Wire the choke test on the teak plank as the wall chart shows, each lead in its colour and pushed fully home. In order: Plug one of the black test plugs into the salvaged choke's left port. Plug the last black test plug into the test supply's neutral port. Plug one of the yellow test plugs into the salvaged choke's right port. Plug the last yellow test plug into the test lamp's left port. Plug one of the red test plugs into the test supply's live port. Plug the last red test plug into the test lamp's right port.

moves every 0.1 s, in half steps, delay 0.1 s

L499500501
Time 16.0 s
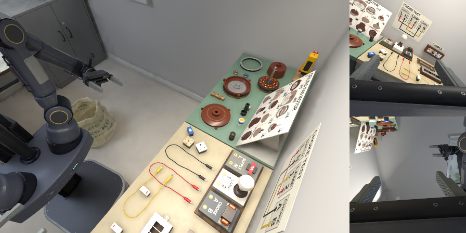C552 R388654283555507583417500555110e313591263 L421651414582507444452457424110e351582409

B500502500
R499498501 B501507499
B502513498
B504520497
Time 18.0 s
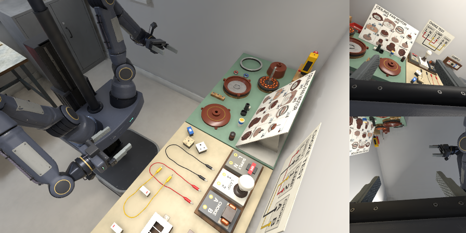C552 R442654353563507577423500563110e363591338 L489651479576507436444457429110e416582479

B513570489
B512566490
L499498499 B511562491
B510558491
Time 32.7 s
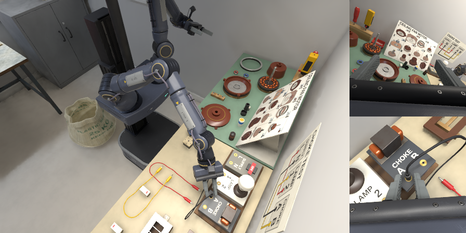C552 R526708311513575436402500480024e483623406 L538651518572507431439457433110e468582526

R491462531
R488436554
R485418570499500499500
R484408579502502490500
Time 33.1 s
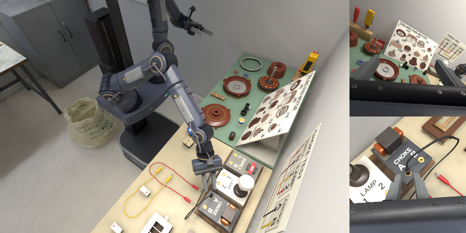C552 R525701317513575436402500480024e480617412 L538651518572507431439457433110e468582526

R487414579505504479512
R495436561513506459500
R501462541525510440500
R504484521538512430500
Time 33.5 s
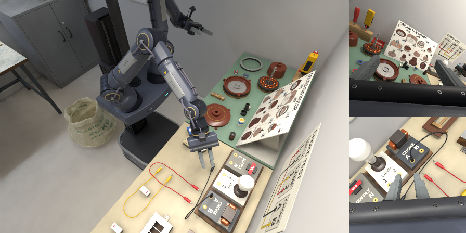C552 R523683334528575440404523484028e463598421 L539651519572507431439457433110e468582526

R507492516546512433500
R507492513555512442500
R507494513559510452500e396500375
R507496510564508457500e414518388
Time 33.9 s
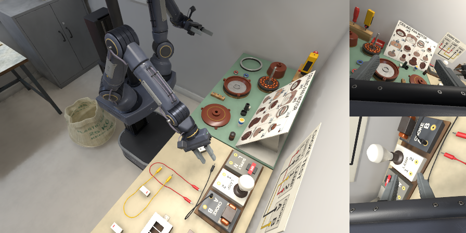C552 R525682337554573458421561504036e446592403 L538651518571507430439457433110e468582526

R508498511570506466500e439530406
R508500509578506475500e467536423
R508506509582504484500e500542439
R508514509584504494500
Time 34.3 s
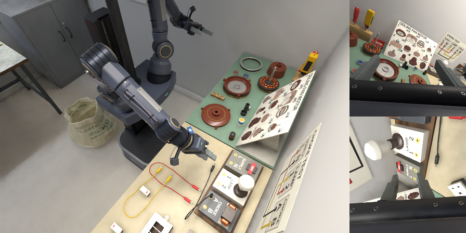C552 R527682340571570495440565547036e433599381 L538651518572507430439457433110e468582526

R508522509583504506500
R507534507579504518500
R507548507577502528500
R506566509558500525500
